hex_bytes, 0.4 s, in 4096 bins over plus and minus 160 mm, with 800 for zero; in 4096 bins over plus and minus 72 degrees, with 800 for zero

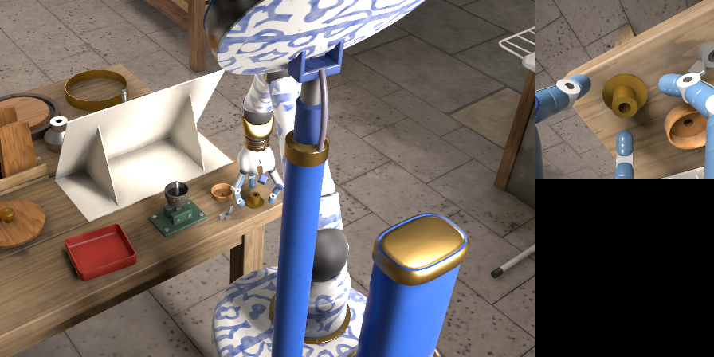R 19 1137 1365, 1 100 -1, -94 1 34, 69, tips 0 -43 147, 37 21 147, -37 21 147. Base. Camera 1968, 3 62 78, 100 -4 0

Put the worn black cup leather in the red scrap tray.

81281568880080080082D800800800800800800800800800800800800
